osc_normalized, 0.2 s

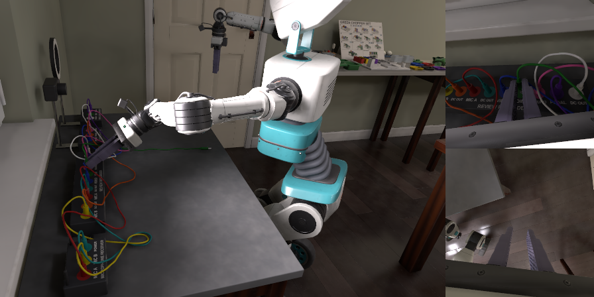R 539 -317 922, 0 -1 -100, 32 -95 1, 30. L 518 537 806, 46 67 -57, 82 -57 -1, 11. Base. Camera -202 1166 1370, 36 -80 -47, -89 -45 9

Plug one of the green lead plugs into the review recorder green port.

[0.000, 0.000, 0.000, 0.000, 0.000, 0.000, 0.54, 0.000, 0.000, 0.000, 0.000, 0.000, 0.000, 1.00, 0.000, 0.000, 0.000]
